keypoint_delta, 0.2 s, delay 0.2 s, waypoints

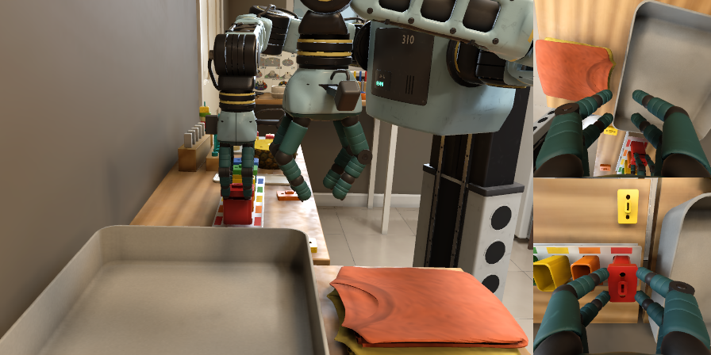R -47 254 780, 0 100 0, 0 0 -100, 33, tips 18 -24 130, 19 25 131, -19 25 131, -19 -24 130. L 62 167 524, 0 100 0, -98 0 -18, 25, tips 19 21 131, 19 -21 131, -19 -20 131, -19 21 131. Base. Camera 367, 0 29 96, 100 -1 0

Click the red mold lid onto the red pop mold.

R501526500499500486497500514t500517494i500471488m500472488r500528488 L500500501496500498504500500t500499500i500500500m500500500r500499499 B500500500
